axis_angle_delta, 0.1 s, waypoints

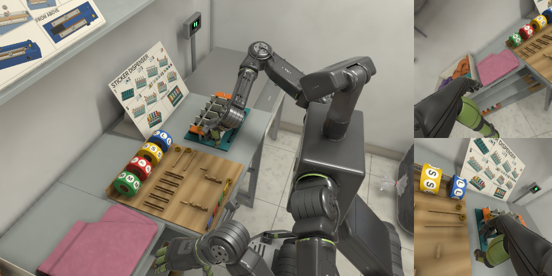R 425 -146 875, 0 0 -100, 76 -65 0, 32, tips 14 23 124, 24 70 125, 6 71 125, -10 40 66, -21 39 60. L 311 440 1019, -1 0 -100, -100 0 1, 96, tips 15 12 123, 21 -106 124, 4 -106 125, -13 -107 122, -28 -104 102. Base. Camera 147 783 1792, 23 -70 -68, -95 -31 0

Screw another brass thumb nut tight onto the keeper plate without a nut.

right position: -3.6 3.7 -1.4; rotation: -0.13 0.28 0.95 1.6; gripper: 3.2; thumb: 0.0 0.1 0.0; index: 0.0 0.0 0.0; ring: 0.0 0.0 0.0; little: 0.0 0.0 0.0
left position: 0.0 -0.1 0.0; rotation: 0.44 -0.89 0.16 0.6
base: 0.0 -0.1 0.0
